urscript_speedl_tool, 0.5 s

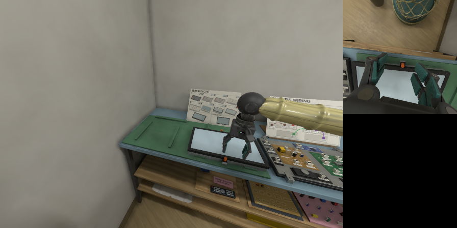R 292 392 394, 0 100 1, -89 -1 46, 70. Base. Head -8 27. Camera 544, 0 46 89, 100 0 0

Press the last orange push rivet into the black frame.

speedl(in_tool([0.018, -0.028, -0.055, 0.00, 0.01, 0.23]), a=5)
rq_move(95)
set_base([0.000, 0.000, 0.000])
set_head([0.00, 0.00])
